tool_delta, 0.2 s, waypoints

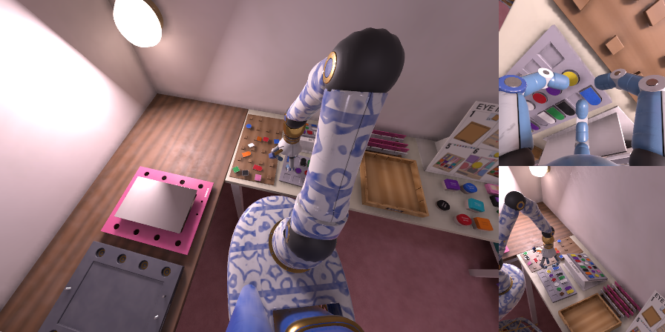R 162 682 401, 5 99 -9, -9 10 99, 37, tips 0 -26 132, 23 13 132, -23 13 132. Base. Camera 720, 0 87 49, 100 0 0

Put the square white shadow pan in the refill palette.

R564554491516492535501t500500500i500500500m500500500 B500500501
